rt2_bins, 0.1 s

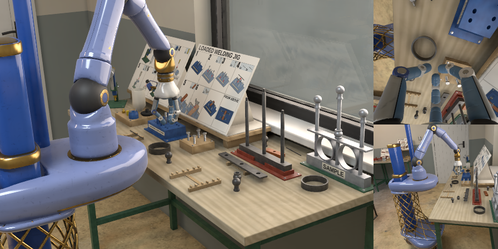R 417 227 111, 0 -1 -100, 98 -22 1, 15, tips 0 -19 145, 12 7 144, -12 7 144. Base. Camera -398 -1481 710, 44 84 -31, 88 -47 -5

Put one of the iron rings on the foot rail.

0 128 128 124 128 128 128 208 128 128 128 128 128 128 128 128 128 128 128 128
